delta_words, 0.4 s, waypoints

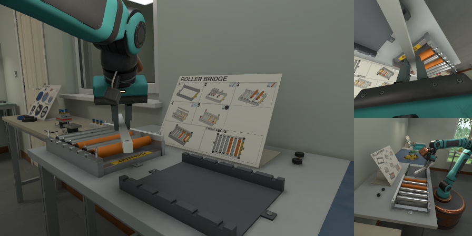R -135 105 547, -12 88 46, -96 1 -28, 15. Camera 248, 0 16 99, 100 1 0

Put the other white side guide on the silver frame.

R left 138 down 6 away 94 ccw 22 tipleft 1 close 15
